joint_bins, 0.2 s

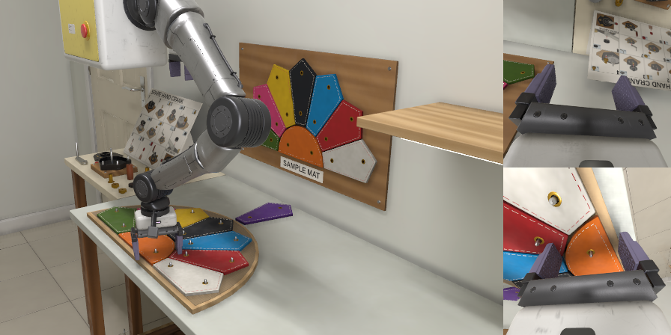R joints 1 58 -105 116 -13 -60 34, -36 -280 34, 0 0 -100, -95 33 0, 94. L joints 60 63 -71 137 75 -94 72, 346 254 378, 0 0 -100, 0 100 0, 94. Torso joints 566. Base. Camera -551 -1387 639, 56 77 -31, 81 -59 0

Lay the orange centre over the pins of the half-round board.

128 129 128 129 128 127 128 255 128 128 128 128 128 128 128 255 128 128 128 128
